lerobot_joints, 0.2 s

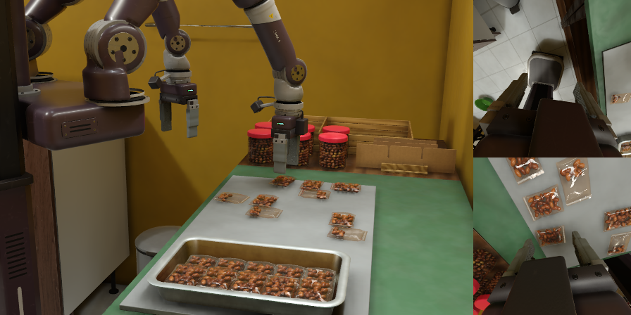R joints 17 32 40 78 -1 30 53, 453 -311 862, -1 0 -100, -94 -35 1, 78. L joints -37 40 -2 120 0 22 38, 349 -31 919, 0 0 -100, 0 -100 0, 94. Torso joints 733. Base. Camera -606 -1205 1248, 68 68 -26, 71 -70 1
{"right_j1.pos": 17.1, "right_j2.pos": 32.4, "right_j3.pos": 40.2, "right_j4.pos": 77.7, "right_j5.pos": -0.6, "right_j6.pos": 30.3, "right_j7.pos": 52.8, "right_grip.pos": 83, "left_j1.pos": -37.4, "left_j2.pos": 40.3, "left_j3.pos": -2.2, "left_j4.pos": 119.9, "left_j5.pos": -0.2, "left_j6.pos": 22.1, "left_j7.pos": 37.5, "left_grip.pos": 100, "t1.pos": 732.6, "forward.pos": 0.0, "left.pos": 0.0, "turn_left.pos": 0.0}

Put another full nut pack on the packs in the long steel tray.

{"right_j1.pos": 17.0, "right_j2.pos": 32.4, "right_j3.pos": 40.2, "right_j4.pos": 77.6, "right_j5.pos": 0.1, "right_j6.pos": 30.1, "right_j7.pos": 52.4, "right_grip.pos": 83, "left_j1.pos": -37.3, "left_j2.pos": 40.3, "left_j3.pos": -2.3, "left_j4.pos": 119.8, "left_j5.pos": -0.1, "left_j6.pos": 22.2, "left_j7.pos": 37.4, "left_grip.pos": 100, "t1.pos": 732.6, "forward.pos": 0.0, "left.pos": 0.0, "turn_left.pos": 0.0}
